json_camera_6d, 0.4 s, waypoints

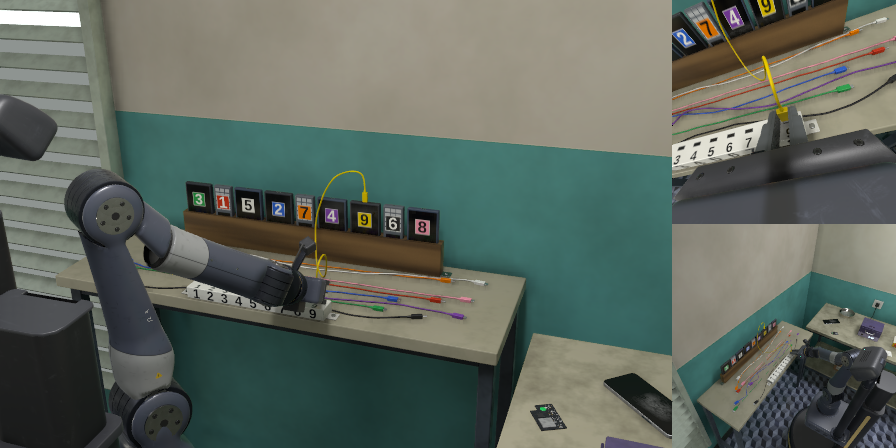R -42 135 1592, 33 14 93, 93 12 -35, 15. Base. Camera 1639, -2 -92 -38
{"arm": {"position": [-0.042, 0.135, 1.592], "rotation": [0.158, -0.983, 0.089, 0.930, 0.118, -0.349], "gripper": 0.015}, "base": [0.000, 0.000, 0.000]}

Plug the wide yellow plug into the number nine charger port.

{"arm": {"position": [-0.043, 0.140, 1.593], "rotation": [0.158, -0.983, 0.089, 0.930, 0.118, -0.349], "gripper": 0.000}, "base": [0.000, 0.000, 0.000]}
